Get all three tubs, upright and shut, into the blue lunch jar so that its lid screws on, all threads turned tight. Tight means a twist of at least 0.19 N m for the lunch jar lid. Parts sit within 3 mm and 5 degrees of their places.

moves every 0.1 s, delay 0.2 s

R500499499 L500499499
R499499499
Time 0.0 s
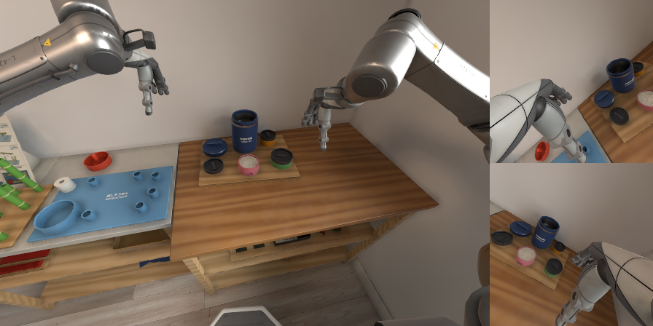C546 R544578357500600500495500600104t509490633i525612635m507613635r489613631e624554305 L433560373500600500505500400104t509510633i525388635m506387635r489387631e364542301

R496500498499499502500
R491502496498499505500
R486504494497498509500e500504499
R479505492495498513500e501505499
R473504490493497517500e501508499
R468504488491497521500e498512500
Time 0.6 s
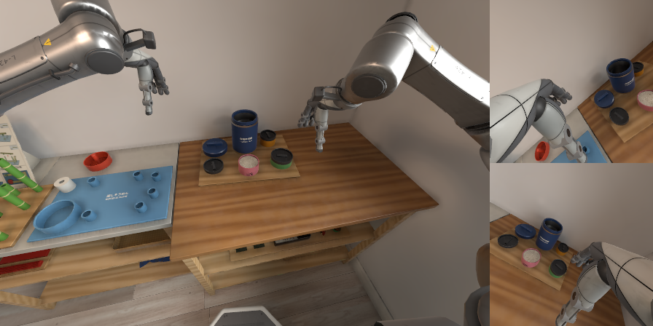C546 R539579355491600496493503600104t509490633i525612635m507613635r489613631e624556305 L433560373500600500505500400104t509510633i525388635m506387635r489387631e364542301

R464500487489498525500e499513499
R461495485486500530500e501516497
R459488485483502534500e499519498
R459481487480504537500e500521497 L500499498
R461474492477506540500e499522497
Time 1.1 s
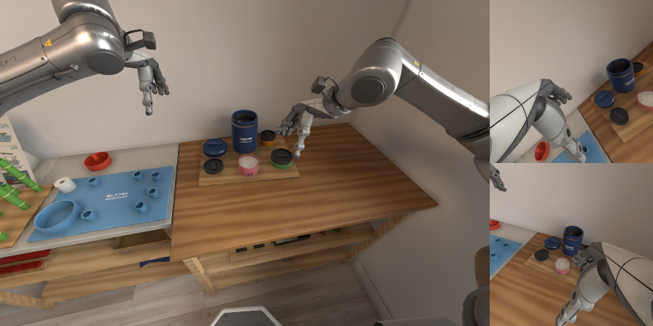C546 R520579349452585478486517597104t509490633i525612635m507613635r489613631e624562304 L433560373500600500505500400104t509510633i525388635m506387635r489387631e364542301

R465467499473508544500e498527496
R470464509468511547500e494535497
R478466523463514550500e490542497
R487474539458517551500e485549497
R499482552450521552500e482549496
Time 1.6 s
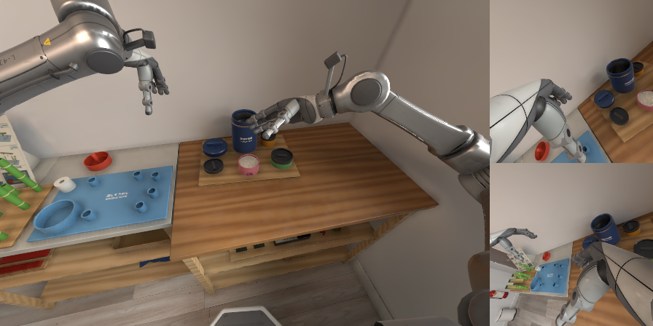C546 R500561348408516464475546585104t509490633i525612635m507613635r489613631e622575303 L433560373500600500505500400104t509510633i525388635m506387635r489387631e364542301

R507485553440520550500e485538496
R510485540436515545500
R508484522438508539500
R506485511441503535500
R505489508442500533500
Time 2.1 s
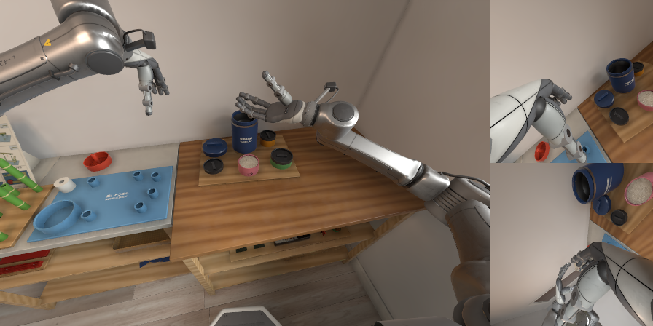C546 R502548373430432523441573535104t509490633i525612635m507613635r489613631e617588302 L433560373500600500505500400104t509510633i525388635m506387635r489387631e364542301

R506493511441501535500e502484507
R510495520439504538500e497486510
R514496529440508538500e493490512
R514502531444509535500
R511509526449510530500e487496514
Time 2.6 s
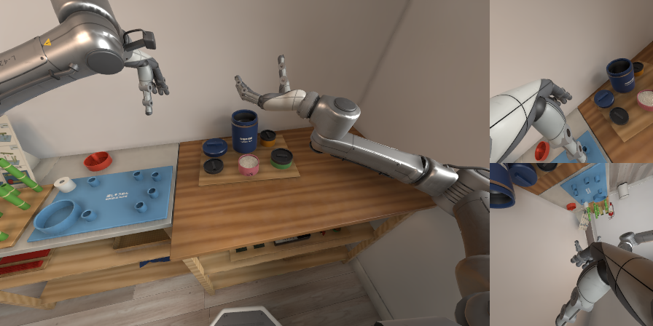C546 R508545384471462588405525480104t509490633i525612635m506613635r489613631e618580306 L433560373500600500505500400104t509510633i525388635m506387635r489387631e364542301

R508515519451510526500e486497514
R505522511452509522500e489495512
R507527505454510518500e491493510
R512531500456511513500e496490507
R519533496459512509500e499490504
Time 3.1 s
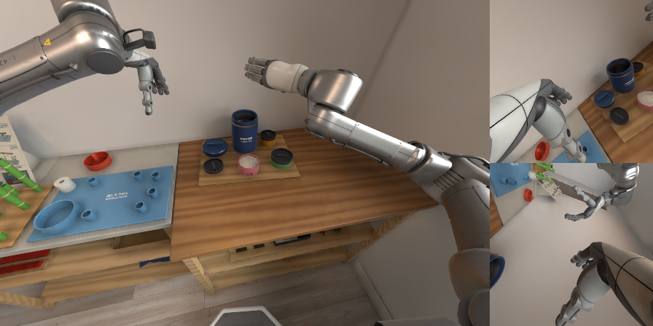C546 R513556395488539591406466503104t509490633i525612635m506613635r489613631e613578311 L433560373500600500505500400104t509510633i525388635m506387635r489387631e364542301

R524532492461513505500e502489502
R526530488464513503500e504489500
R524525483467512502500e504488500
R521520481471510501500e504488500
R518515480474508500500e502490501
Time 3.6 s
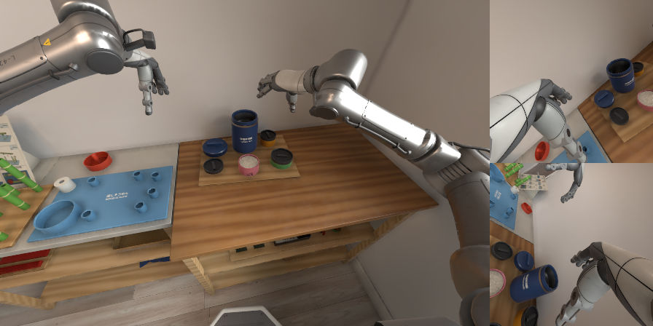C546 R524575391496588547417471547104t509490633i525612635m506613635r489613631e615573311 L433560373500600500505500400104t509510633i525388635m506387635r489387631e364542301

R515511480478507499500
R512508481482506499500
R510506484485505499500
R507503488489503499500
R504501491493502499500
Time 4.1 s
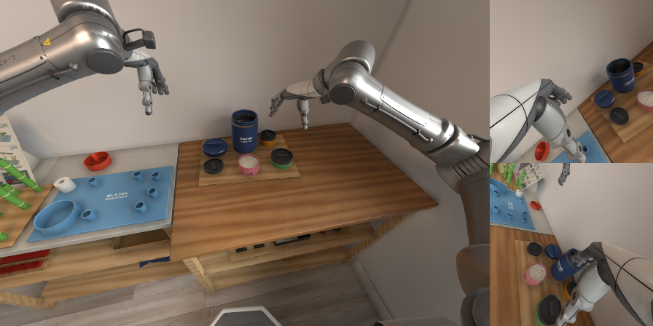C546 R532582380499599512424492564104t509490633i525612635m506613635r489613631e617569310 L433560373500600500505500400104t509510633i525388635m506387635r489387631e364542301

R502500495
R501499497499500500500
R500499499
hold
hold
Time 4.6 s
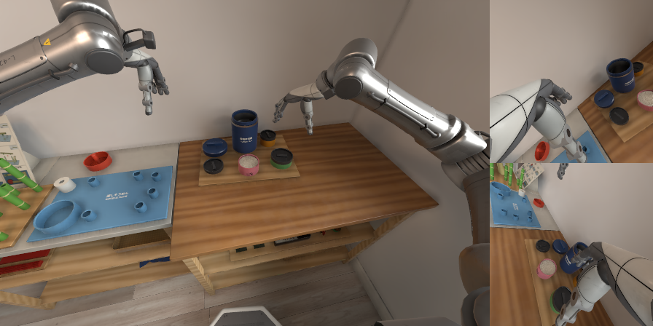C546 R534583376500600500426500567104t509490633i525612635m506613635r489613631e618567310 L433560373500600500505500400104t509510633i525388635m506387635r489387631e364542301

hold
R500499498
R500498497
hold
hold
hold
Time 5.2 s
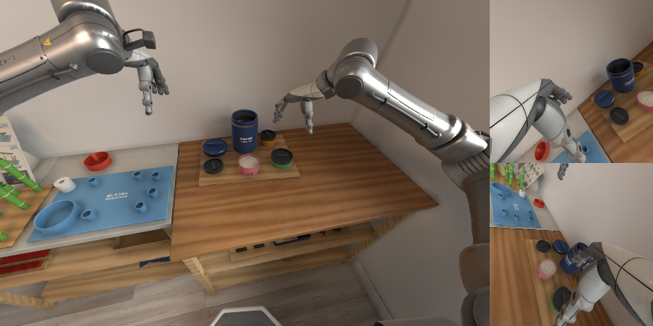C546 R534583376500600500426500567104t509490633i525612635m506613635r489613631e618567310 L433560373500600500505500400104t509510633i525388635m506387635r489387631e364542301

B501498501
B505490504
B512478510
B519466515
B525456519
B530449522
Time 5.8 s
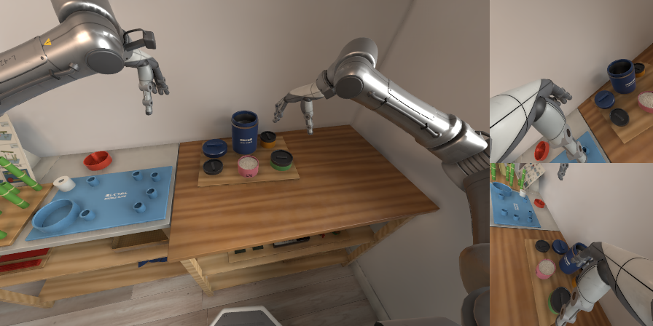C546 R534583377500600501426500567104t509490633i525612635m506613635r489613631e620567311 L433560374500600500505500400104t509510633i525388635m506387635r489387631e366542303

B533444525
B533442526
B532444525
B530448523
B526455520
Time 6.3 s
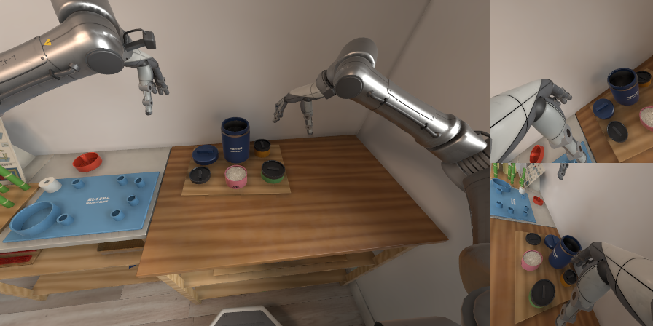C546 R534583376500600500426500567104t509490633i525612635m506613635r489613631e615567307 L433560373500600500505500400104t509510633i525388635m506387635r489387631e362542300

B520464516
B513476511
B507488505
hold
hold
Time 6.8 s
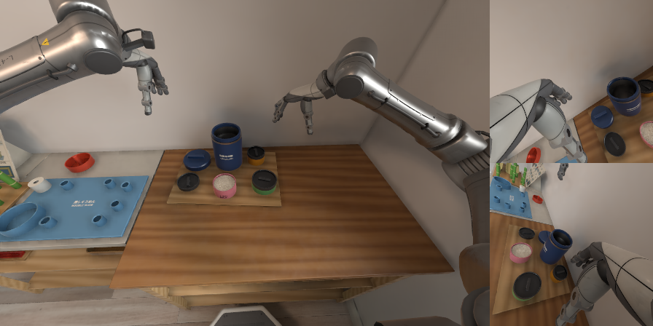C546 R533583375499600500426500567104t509490633i525612635m506613635r489613631e616567309 L432560373500600500505500400104t509510633i525388635m506387635r489387631e362541299

hold
hold
hold
hold
hold
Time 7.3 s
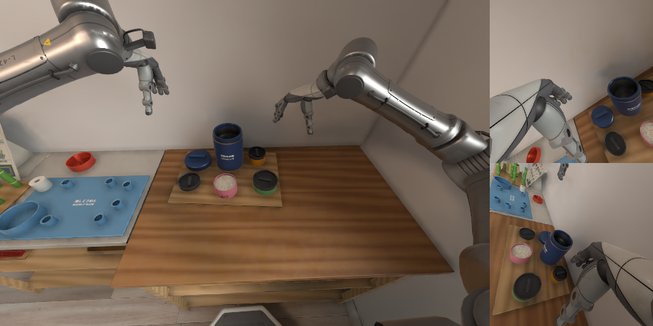C546 R534583376500600500426500567104t509490633i525612635m506613635r489613631e618567310 L433560373500600500505500400104t509510633i525388635m506387635r489387631e364542301

hold
hold
hold
hold
Ri498500500m499486499r500495501
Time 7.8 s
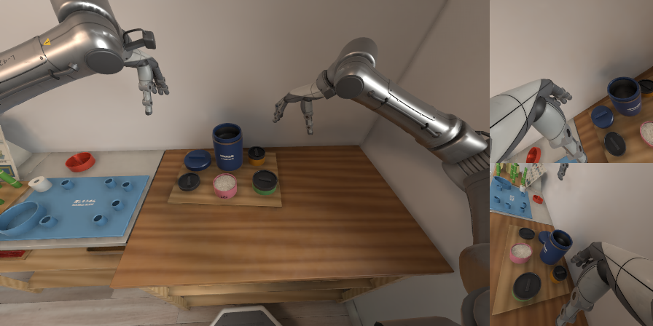C546 R534583376500600500426500567104t509490633i525612635m506613635r489613631e618567310 L433560373500600500505500400104t509510633i525388635m506387635r489387631e364542301

Ri495500500m498458489r499471498
Ri493500500m499441463r499437474
Ri494500499m501453449r501439447
Rm502478459r505467448
Rm501495481r502494470
Rr500498492
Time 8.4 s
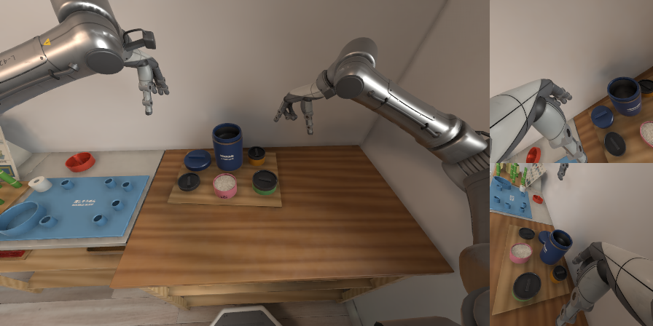C546 R534583376500600500426500567073t509490633i518610635m506549591r490545592e618567310 L433560373500600500505500400104t509510633i525388635m506387635r489387631e364542301

Rm500500499r500499495
hold
Li498500500m499513500r500505501
Li495500500m498542489r499529498
Li493500500m499560463r499563474
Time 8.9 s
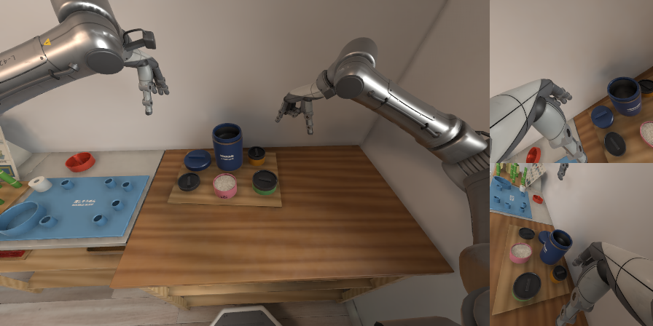C546 R534583376500600500426500567071t509490633i517608636m507547581r489543572e618567310 L433560373500600500505500400104t509510633i525388635m506388635r489387631e364542301

Li494500500m501547448r501561447
Lm502521459r505533448
Lm501504481r502506470
Lr500501491
Lr500501495
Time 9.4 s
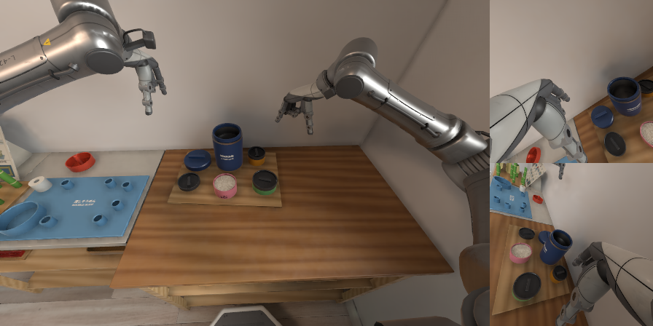C546 R534583376500600500426500567071t509490633i517608636m507547581r489543572e618567310 L433560373500600500505500400074t509510633i517388634m507452583r489456579e364542301

hold
hold
hold
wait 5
R499501500500497500500t501505501i499500500 L500503499500505500500t501495501i500508501
R497505502500493500500t501508501i499496500 L500507498500512500500t501492501i499511501
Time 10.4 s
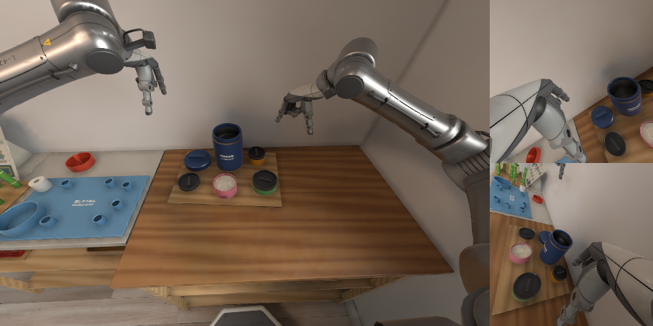C546 R534583376500600500426500567071t509490633i517608636m507547581r489543572e618567310 L433560373500600500505500400074t509510633i517388634m506453581r489457572e364542301

R494511506500489500500t502511501i500493500 L500515498500519500500t502489501i500512501
R491517509500485500500t502510500i500491499 L500522499500524500500t502490500i500510500
R488522513500482500500t501509499i500491499 L499529499500527500500t502491500i500511500
R486526516500481500500t502509500i500491500 L500533499500528499500t502491500i500511500
R485528517501482500500t501510500i500490500 L500536498500528499500t502490500i500511500
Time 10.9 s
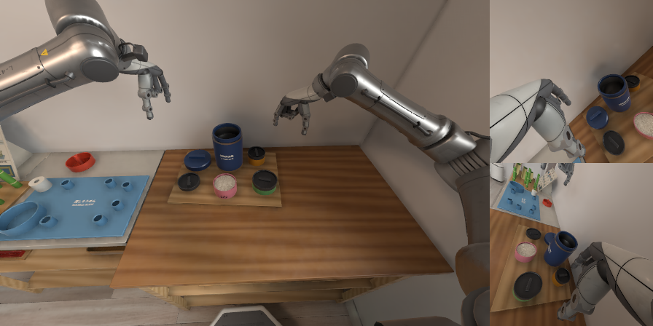C546 R531589379500600500415500553053t511503634i516598635m507547581r489543572e613570313 L433567373499600500476499403052t511497634i517404635m506453581r489457572e360548296

R485530517501483500500t502510500i500489500 L500539498500528499500t502490500i500511500
R485530517501484500500t502510500i500489500 L501542498501528500500t502491500i500511500
R485529517500485500500t501509500i500489500 L502546498501528500500t502491500i500511500m500500499
R485529518500487500500t501508500i500489500 L502550498500527500500t501492500i500511500
R485529518501489500500t501507500i500489500 L501553498500526499500t501492500i499505500
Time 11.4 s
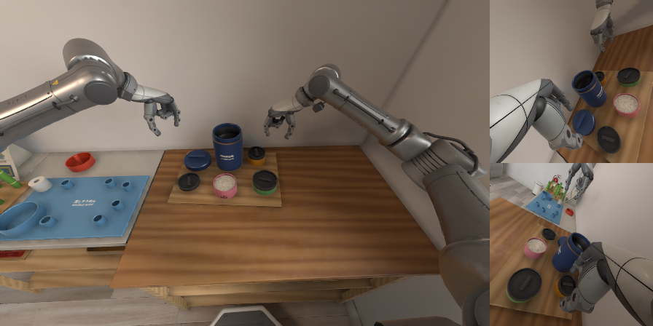C546 R524604389500600500403500524030t513518634i516582635m507547581r489543572e601576321 L433587373499600500433500426029t513483634i517421636m506453581r489457572e357559292

R485530517501490500500t501508500i500495500 L501554498500524500500t502492500i500505500
R485529517501490500500t501509500i500495500 L502554498500522500500i500501500
R485529518501491500500t500507499i501490498m500500499r500501499 L502553498500520500500t500492498i501512497m500500499r500499499
R485529517501493499500t500499500i500498500 L501554498500518500500t500499500i500501500m500500501
R486527516501494499500t500500501 L501553498500515500500t500498500m500500501e514525507
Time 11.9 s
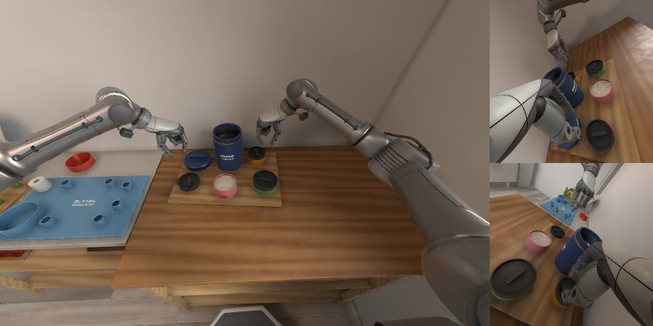C546 R516620398499600500400500504012t515530634i516570636m507547581r489543572e585580327 L434615372500600500408500461013t515471634i517430636m507453580r489457572e361573293

R487524515501495500500t500504499i500497499 L502551498500512500500t500494499i501504499m500501500e514523507
R490520512501497500500t501517495i502484494m500500497r500500498 L502542498501509500500t502481494i503518493m500500496r500500497
R493513508501498500500t500501500i499502500m500500501r500500501 L502530498501506501500t500500501i499498500m500501500r500500501
R497506503i499508502m500500501 L501515498t499506502m500500501
hold
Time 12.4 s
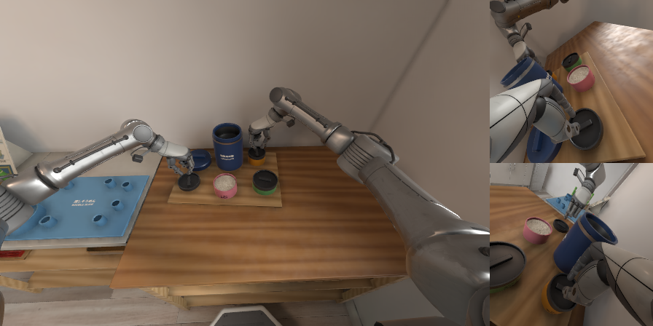C546 R509632406500600500400500495000t517540632i518557632m507547578r489544570e569580331 L435640372501600500401501483000t517458631i519444631m507453578r489456569e366583295

L501499499
hold
hold
hold
R501499498 L501498499
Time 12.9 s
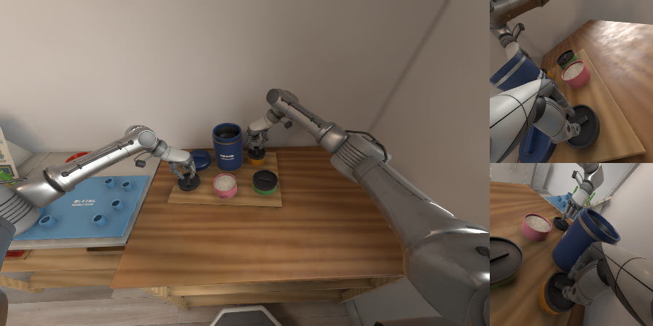C546 R509634407500600500400500495009t516533634i517568635m507547580r489544572e568580332 L434643372500600500401500484008t516467634i517432635m507453580r489456572e366584295

R502498498 L502497499
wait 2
R501499498
hold
R501504498500498500500
R503512498500496500500
R503517498500495500500
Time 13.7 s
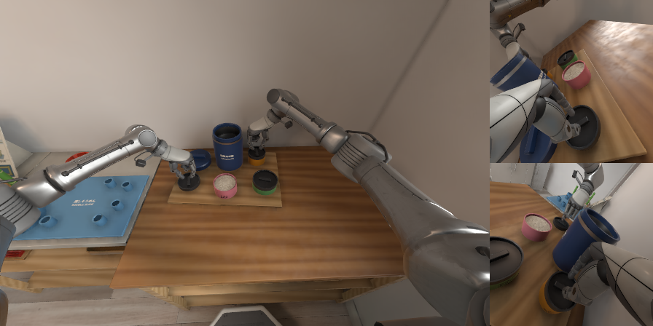C546 R509634407500600500400500494009t516533634i517568635m507547580r489544572e568580332 L435642372500600500401500484009t516467634i516432635m507453580r489456572e367584295

R502517498
R501511498t501504500i500498500
R501505498500500500500t501506500i500496500
R501503498
Rt501506500i500496500
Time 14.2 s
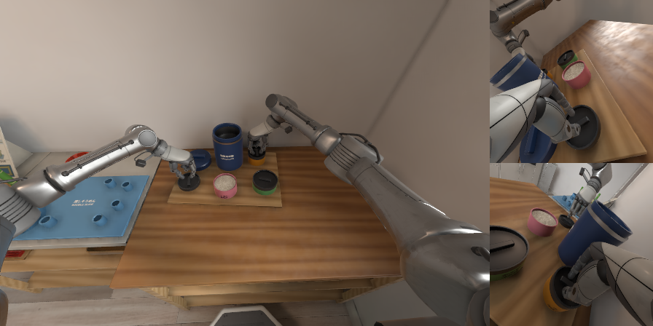C546 R510640407500600500401500489008t516533634i517568635m507547580r489544572e564582332 L435642372500600500401500484009t516467634i516432635m507453580r489456572e367584295

Rt501506499i500496500
Rt501507499i500501500
Rt501507500i500501500
Rt501508498i501493498r500500499
Rt502521492i504478492m500500497r500500497
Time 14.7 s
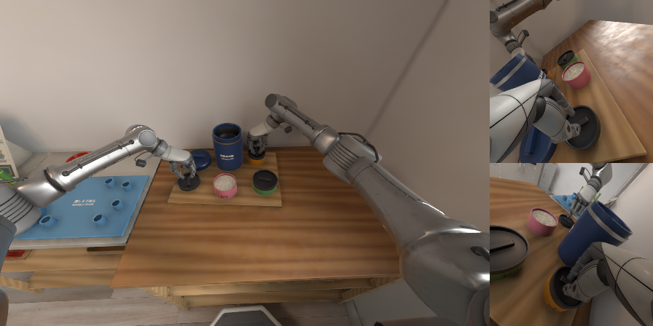C546 R509640408500600500401500489002t516537635i517564636m507547580r489544572e563581332 L435642372500600500401500484009t516467634i516432635m507453580r489456572e367584296

Rt504533483i506467484
Rt505536481i507465481m500500496r500500497 L500499499
Rt505537481i506465481m500500497r500500497
R501500497t504536482m500500497r500500497
R501496497t505536482i507466482m500500497r500500497
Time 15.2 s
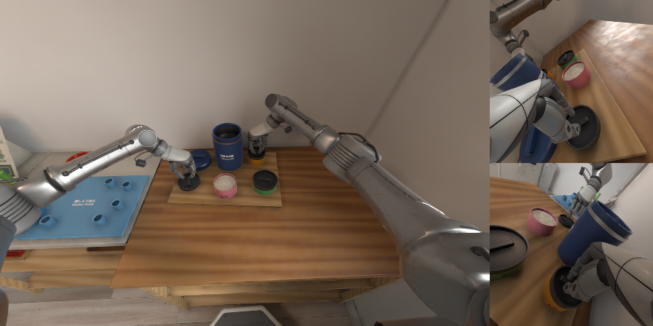C546 R509640408500600500401500489000t517540634i518561635m507547577r489544569e563581332 L435642372500600500401500484009t516467634i516432635m507453580r489456572e367584295

R502488498t505536482m500500497r500501497
R503478498t505536481m500500497r500501497
R504465498t505536481m500500497r500501497
R505453498500502500500t505536481i507466481m500500497r500501497e510479504
R505445499500504500500t504536482m500500497e511475505
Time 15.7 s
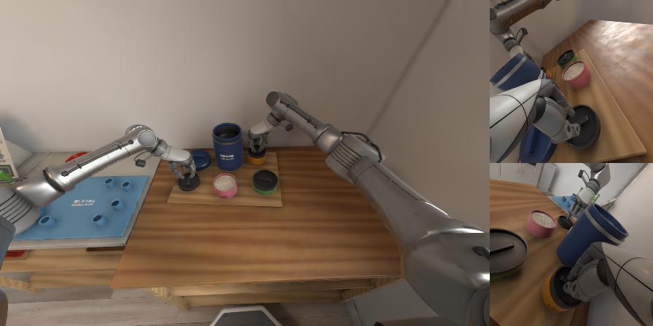C546 R510637407500600500401500489000t517540634i517562635m507547572r489545564e566580332 L435642372500600500401500484009t516467634i516432635m507453580r489456572e366584295

R504443498500505500500t504535482i507465481m500501498r500501498e511475504
R501444498500507501500t504535482m500501498e509476504
R498444498500510501500t505536482
R493444497500513500500t505536482
R487446496500517500500t505535482
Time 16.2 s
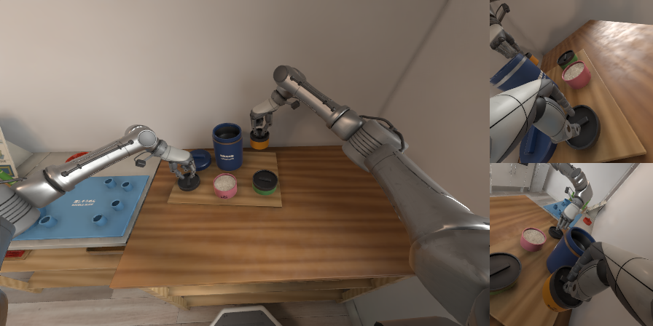C546 R511609407500600500400500498000t517540634i518562635m507549568r489546560e575568333 L435642372500600500401500484009t516467634i516432635m507453580r489456572e366584295

R479453495500521500500t505535482
R471464495500525500500t505535482
R465478494500527500500t505535482
R461490493500528501500t505535482
R459501492500528501500t505535482
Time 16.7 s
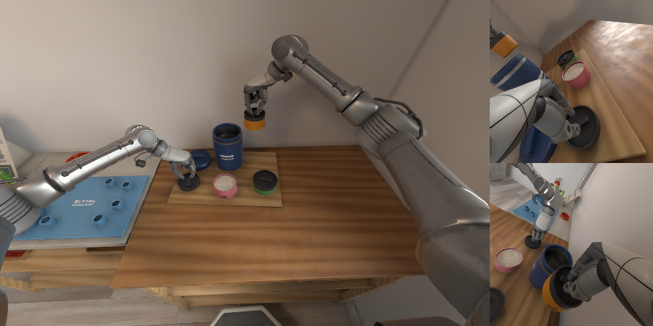C546 R503587406501600500404501529000t517540634i518562635m507549568r489546560e577561334 L435642372500600500401500484009t516467634i516432635m507453580r489456572e366584295

R456508492500528501500t505535482
R459510492501525500500t505535482
R466508493501520500500t505535482
R478505495501513500500t505535482
R491502497t505535482i507465480
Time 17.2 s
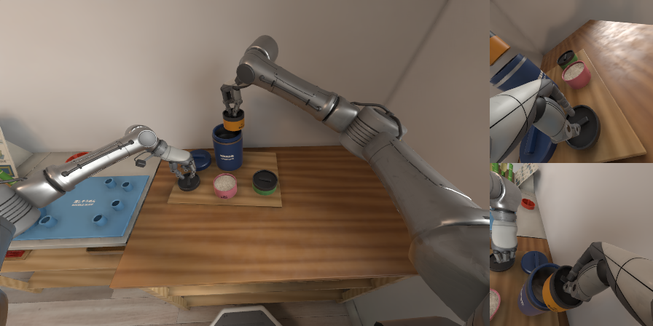C546 R480588403500600500431500572000t517540634i518562635m507549568r489546560e565565336 L435642372500600500401500484009t516467634i516432635m507453580r489456572e367584295

Rt505535482
Rt505535482
Rt505535482
Rt505535483
R500499498t505535483
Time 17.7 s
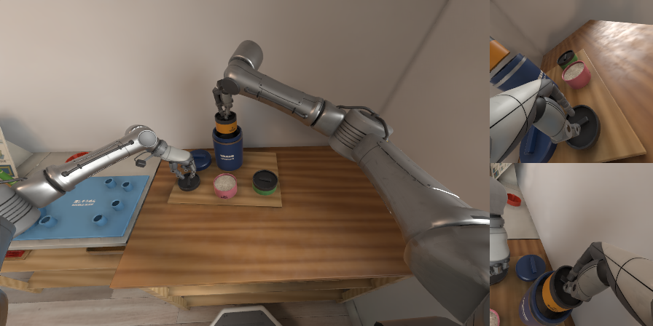C546 R476589403500600500437500578000t517540634i517562635m507549568r489546560e563565336 L435642372500600500401500484009t516467634i516432635m507453580r489456572e367584295

R502506498502500501500t505535483
R504516499503500501500t505535482e505510498
R504528499t505535482
R503535499501500500500t505535482
R501541498t505535482
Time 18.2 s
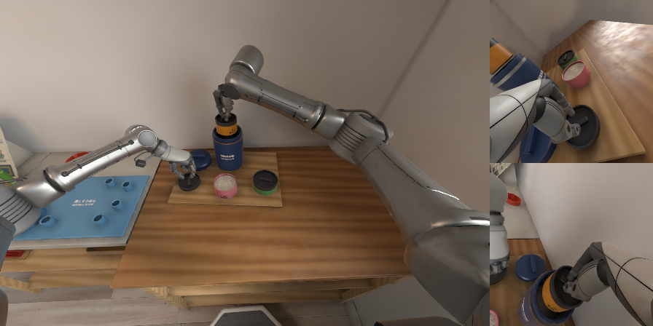C546 R476593403500600502437498577000t517540634i517562635m507549568r489546560e565568335 L435642372500600500401500484009t516467634i516432635m507453580r489456572e367584295

R501542498t505535482
R500541498t505535482
R501538498t505535482
R501530499t505535482
R502521499t505535482
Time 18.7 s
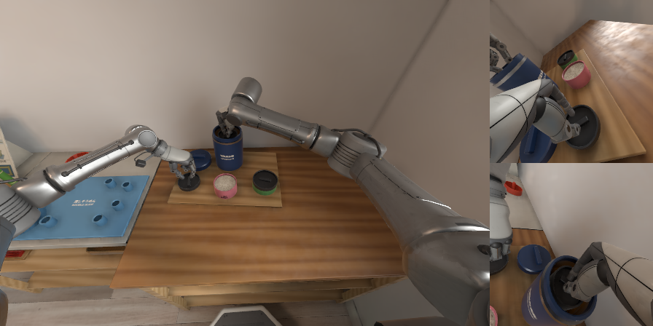C546 R476616403500600503437498577000t517540634i517562635m507549568r489546560e565582332 L435642372500600500401500484009t516467634i516432635m507453580r489456572e367584295

R501513498t505535482
R501511498t505535482
R501506498t505535482
R501501499t505535482
Rt505535482
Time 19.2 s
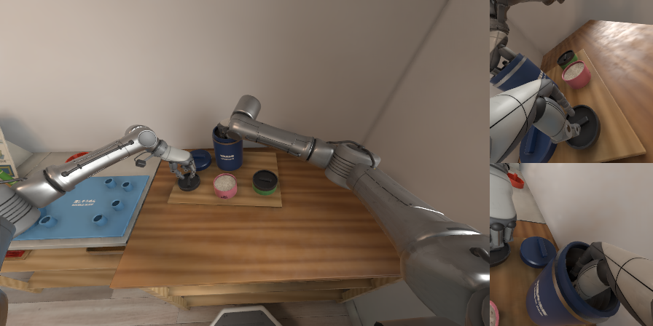C546 R476626403500600503437498577000t517540634i517562635m507549568r489546560e564586330 L435642372500600500401500484009t516467634i516432635m507453580r489456572e367584295

Rt505535482
Rt505535482
Rt505535482
Rt505535482
R502497499t505535482
Rt505535482
Rt505535483
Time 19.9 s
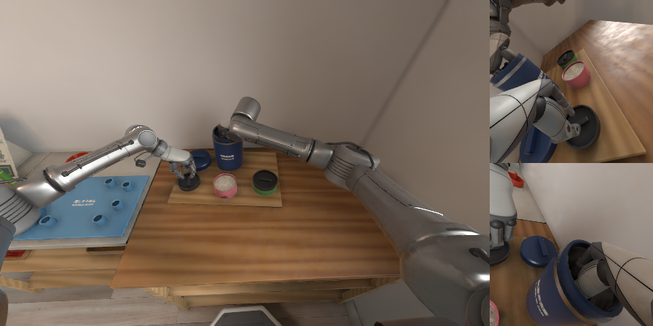C546 R476626403500600503437498577000t517540634i517562635m507549568r489546560e564586330 L435642372500600500401500484009t516467634i516432635m507453580r489456572e367584295

Rt505535483
Rt505535483
R500503499500500499500t505535483 L502504499500501500500
R500512499499500497500t505535483 L503513499500503500500
R500518499498500496500t505535483 L503519500500503500500
R499518499498500495500t505535483 L502517500
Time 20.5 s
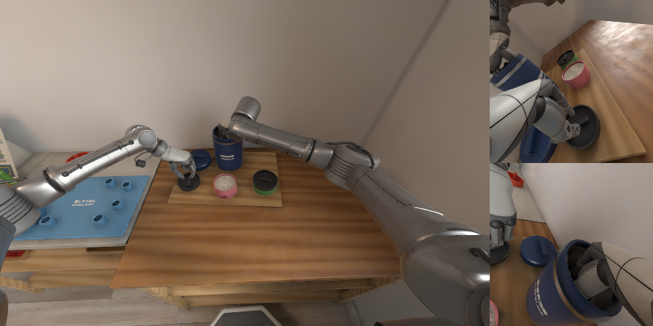C546 R476627403501600503437498577000t517540634i517562635m507549568r489546560e563587330 L435644372500600500401500485009t516467634i516432635m507453580r489456572e368585295

R499516499498500495500t505535483 L502511499t500497500i500502500
R500514499499500495500t505535483e487497502 L501505498t501495500i501503500
R501510498499500496500t502519493i503481492
Rt500499500i500499500 Lt501494500i500504500
R502500499i500501500 Lt501494500i500504500
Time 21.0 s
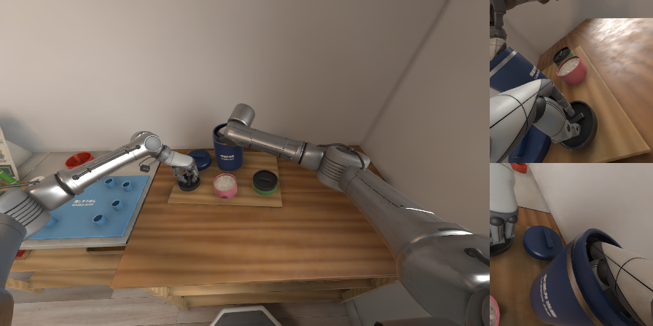C546 R476636403508600499437506577000t517540634i517562635m507549568r489546560e559587330 L436650372500600500401500487008t516467634i517433635m507453580r489456572e369588296

Li500504500
R501493500500500501500t500501499i500501499 Lt501493499i500505500
R502485499501500504500t500500499i500501500 Lt502492499i500499500
R502475499502500506500t499496500i499504500m500500501r500500501 Lt502491499i500499500
R502467499501500505500t499495500m500500502r500498505 L501504498t501490497i501509497r500500499
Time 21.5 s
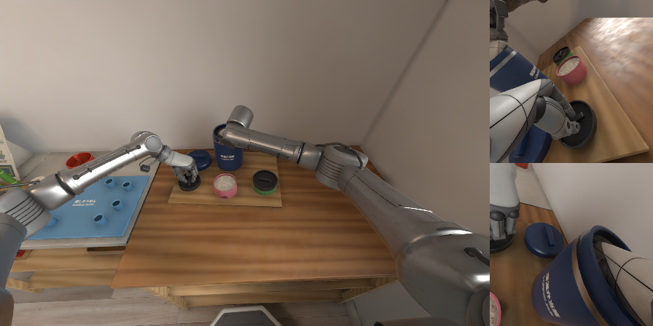C546 R476636403509600499437507577001t517539634i517563635m507549568r489546560e560587331 L435650373499600500401500487002t516463635i517438636m507453580r489456572e369588296

R501459499500500503500m500499508r500497508 Lt502478491i504524491m500500497r500500497
R501453499500500503500m500499505r500497507 Lt504466483i507536482
R502450499500501503500t500498500i500501500m499499507r500499506 L501501498t505462481i508537480m500500496r500500497
R504449498500502502500i500501500m499500506 L500495498t505462481m500500497r500500497
R511456492500508501500r500501503e510481504 L501487498t505462481m500500497r500500497
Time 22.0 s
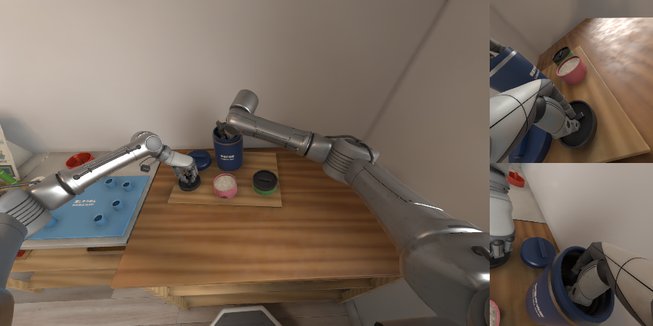C546 R476617403501600501437500578008t516534634i516568635m507547574r489543568e564579333 L436650373500600500401500487000t517461634i517439635m507453577r489456569e369588296

R525470482500517500500e521492499 L503477498500499500500t505462481m500500497r500500497
R538485474499525500500m500500501r500500501e529503494 L510469496500495500500t505463481m500500497r500499497
R546496470499528501500m500500501 L520462494500490500500t505463481m500500497r500499497
R548505469499527500500 L530462492500486500500t505463481m500500497r500499497
R546512470499525499500 L539467491500483500500t504463482m500500497r500499497
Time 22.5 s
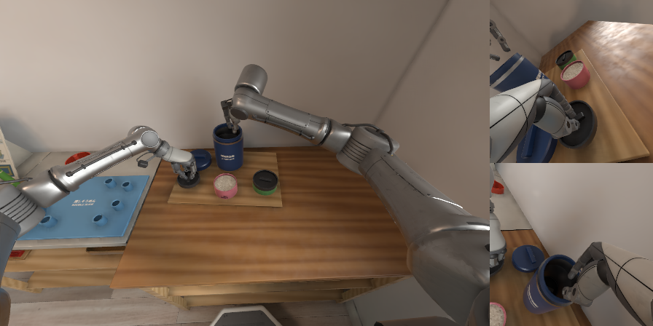C546 R487600396500600501459499591010t516532634i517569635m506547579r489544571e576576331 L438640372500600500402500482000t517461634i517439635m507453573r489455564e367583296

R545517471499524499500 L546477490500481500500t504463482m500500497
R544522471499522499500 L550486489500481500500t504463482m500499498r500499499
R543526472499520499500 L552495488500481499500t504463482m500499498
R541530473499519499500 L551503488501482499500t504463482
R539534474499517499500e524522477 L544510489501486499500t504463482
